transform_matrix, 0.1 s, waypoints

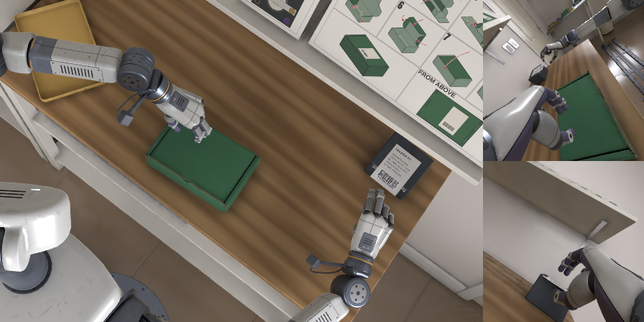R 651 -398 953, 85 26 -45, 44 13 89, 34, tips 15 22 125, 23 71 125, 7 71 125, -10 40 66, -21 39 59. L 504 40 1002, 2 -10 -100, -24 97 -10, 36, tips 15 -21 124, 23 -72 125, 6 -73 126, -10 -40 66, -21 -39 60. Base. Camera 64 -320 2385, 31 15 -94, 60 -80 7
right matrix: -0.287 0.435 0.854 0.651 0.958 0.127 0.257 -0.398 0.003 0.891 -0.453 0.953; gripper: 0.034; thumb: 0.015 0.022 0.125; index: 0.023 0.071 0.125; middle: 0.007 0.071 0.125; ring: -0.010 0.040 0.066; little: -0.021 0.039 0.059
left matrix: -0.970 -0.241 0.021 0.504 -0.241 0.966 -0.097 0.040 0.003 -0.100 -0.995 1.002; gripper: 0.036; thumb: 0.015 -0.021 0.124; index: 0.023 -0.072 0.125; middle: 0.006 -0.073 0.126; ring: -0.010 -0.040 0.066; little: -0.021 -0.039 0.060
base: 0.000 0.000 0.000

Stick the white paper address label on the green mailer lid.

right matrix: -0.287 0.435 0.854 0.695 0.958 0.127 0.257 -0.401 0.003 0.892 -0.453 0.941; index: 0.024 0.071 0.125
left matrix: -0.971 -0.237 0.020 0.504 -0.238 0.966 -0.097 0.040 0.004 -0.099 -0.995 1.002; index: 0.023 -0.073 0.125
